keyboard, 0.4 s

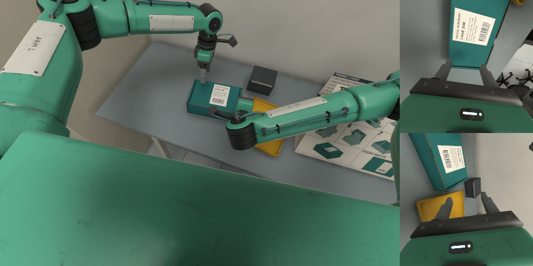R 152 503 368, 21 53 82, 13 -85 51, 70. L 22 521 540, -3 99 -13, -24 -13 -96, 70. Base. Camera 685, 0 89 45, 100 0 0

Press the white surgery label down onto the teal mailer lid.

R> a1 L> a52 r28 s9
